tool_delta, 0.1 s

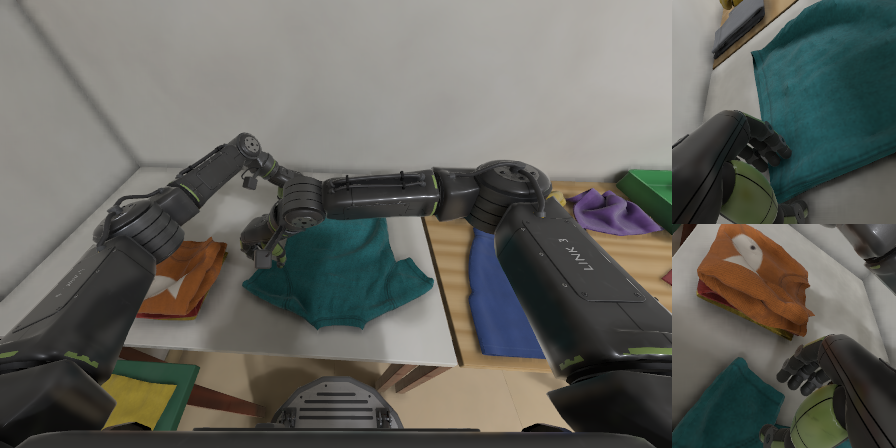R -153 445 287, 0 100 0, -94 0 35, 45, tips 15 17 124, 21 77 125, 4 77 125, -13 77 122, -28 80 109. L -117 502 514, 1 100 0, -99 1 -12, 45, tips 15 -17 124, 21 -77 126, 4 -77 125, -13 -77 122, -28 -80 109. Base. Camera 1298, 0 75 66, 100 0 0

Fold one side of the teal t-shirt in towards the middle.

R506526513500499498499t500500500i500500500m500500500r500500500l500500500 L500501502499500500499t500500500i500500499m500501500r500501500l501501500 B500500500
